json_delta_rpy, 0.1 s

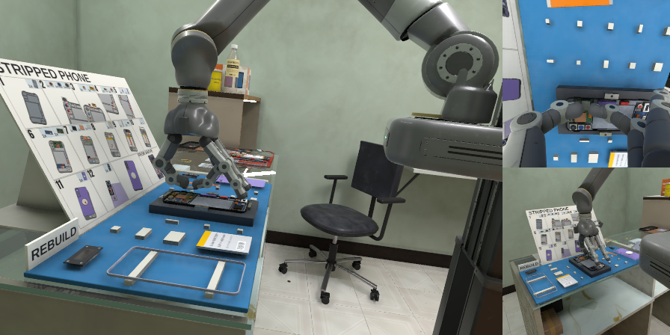R 536 182 46, -3 -1 -100, -96 -27 4, 7, tips 0 -17 158, 30 117 164, 0 14 160, -30 116 164. Base. Camera 192 749 240, 34 -92 -21, -93 -37 10

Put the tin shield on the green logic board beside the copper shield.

{"arm": {"position": {"x": 2.1, "y": 3.3, "z": -0.1}, "grip": 0.03}}
